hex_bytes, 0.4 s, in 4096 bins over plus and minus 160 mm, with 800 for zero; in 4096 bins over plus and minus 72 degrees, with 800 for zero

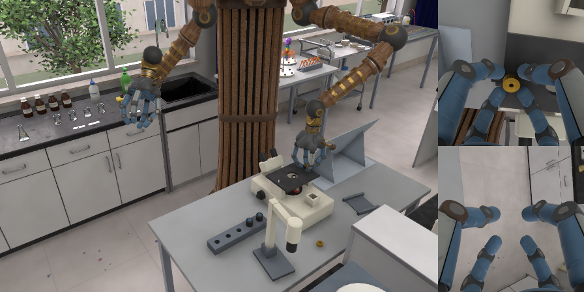R -328 604 1179, -18 71 -68, -98 -10 16, 50, tips 0 -35 179, 35 0 179, 0 35 179, -35 0 179. L 388 889 1281, 0 100 0, -6 0 -100, 34, tips 0 27 179, 26 0 179, 0 -27 178, -27 0 179. Base. Camera 1073, -1 52 85, 100 2 0

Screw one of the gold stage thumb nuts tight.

800800800800800800BE88008008008008008008008008008008008007F58018077F87FA326D2B800800800800800800800800800800800800800800800
